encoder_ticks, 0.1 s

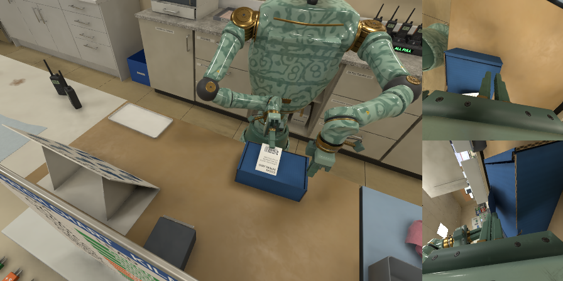R joints 64 23 -113 120 17 -128 63, 444 -61 114, 97 4 -23, -23 3 -97, 0. L joints 88 12 -85 67 113 -107 -11, 567 55 149, 3 -1 -100, 98 -18 3, 9. Torso joints 334. Base. Camera 1043 -217 717, -69 -9 -72, -17 98 4
2774,2310,768,3410,2242,589,2766,0,3045,2183,1084,2815,3335,834,1921,9,334,0,0,2048

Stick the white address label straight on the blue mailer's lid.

2767,2304,748,3385,2214,602,2776,0,3045,2183,1084,2815,3335,835,1920,10,334,0,0,2048
